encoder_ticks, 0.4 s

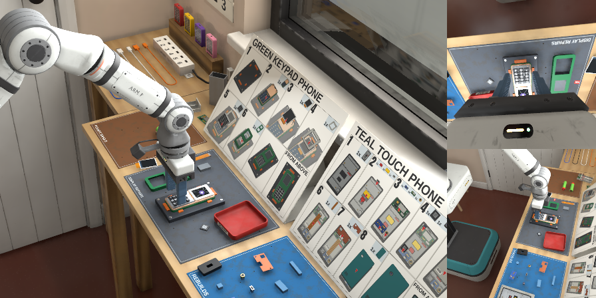R joints 0 43 94 0 43 1, 638 1 50, -1 0 -100, 1 100 0, 48. Torso joints 483. Camera 126 -1155 1133, 39 70 -60, 88 -48 1
2047,2537,3118,2048,2543,2059,48,483

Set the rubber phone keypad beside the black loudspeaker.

2047,2551,3118,2046,2530,2060,45,483
